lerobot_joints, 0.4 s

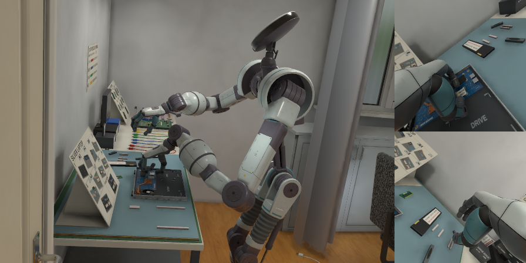R joints 30 63 -31 130 18 -56 46, 623 -285 179, 40 -6 -91, 90 22 38, 46, tips 21 25 153, 34 91 155, 9 92 155. L joints 36 21 -49 118 6 -90 47, 564 -26 28, 0 0 -100, -99 11 0, 16, tips 24 -32 133, 26 -84 135, 9 -54 92. Torso joints 545. Base. Camera 702 1826 751, -18 -95 -25, -98 15 11
{"right_j1.pos": 29.7, "right_j2.pos": 63.4, "right_j3.pos": -30.7, "right_j4.pos": 130.1, "right_j5.pos": 17.6, "right_j6.pos": -56.4, "right_j7.pos": 45.9, "right_grip.pos": 39, "right_thumb_x.pos": 21.4, "right_thumb_y.pos": 24.7, "right_thumb_z.pos": 153.2, "right_index_x.pos": 33.7, "right_index_y.pos": 91.4, "right_index_z.pos": 154.6, "right_middle_x.pos": 9.3, "right_middle_y.pos": 91.8, "right_middle_z.pos": 154.8, "left_j1.pos": 35.8, "left_j2.pos": 21.1, "left_j3.pos": -49.1, "left_j4.pos": 117.8, "left_j5.pos": 5.5, "left_j6.pos": -90.1, "left_j7.pos": 47.2, "left_grip.pos": 14, "left_thumb_x.pos": 23.9, "left_thumb_y.pos": -32.2, "left_thumb_z.pos": 133.2, "left_index_x.pos": 25.6, "left_index_y.pos": -83.8, "left_index_z.pos": 135.2, "left_middle_x.pos": 8.8, "left_middle_y.pos": -54.2, "left_middle_z.pos": 92.3, "t1.pos": 544.5, "forward.pos": 0.0, "left.pos": 0.0, "turn_left.pos": 0.0}

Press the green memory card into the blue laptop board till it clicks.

{"right_j1.pos": 29.8, "right_j2.pos": 63.4, "right_j3.pos": -30.7, "right_j4.pos": 130.1, "right_j5.pos": 17.6, "right_j6.pos": -56.5, "right_j7.pos": 45.9, "right_grip.pos": 39, "right_thumb_x.pos": 21.3, "right_thumb_y.pos": 24.9, "right_thumb_z.pos": 153.2, "right_index_x.pos": 33.7, "right_index_y.pos": 91.8, "right_index_z.pos": 154.5, "right_middle_x.pos": 9.4, "right_middle_y.pos": 91.5, "right_middle_z.pos": 154.9, "left_j1.pos": 37.2, "left_j2.pos": 21.9, "left_j3.pos": -47.1, "left_j4.pos": 120.6, "left_j5.pos": 8.0, "left_j6.pos": -93.2, "left_j7.pos": 46.1, "left_grip.pos": 14, "left_thumb_x.pos": 23.9, "left_thumb_y.pos": -32.1, "left_thumb_z.pos": 133.2, "left_index_x.pos": 25.7, "left_index_y.pos": -83.9, "left_index_z.pos": 135.2, "left_middle_x.pos": 8.8, "left_middle_y.pos": -54.3, "left_middle_z.pos": 92.9, "t1.pos": 544.6, "forward.pos": 0.1, "left.pos": -0.1, "turn_left.pos": 0.0}
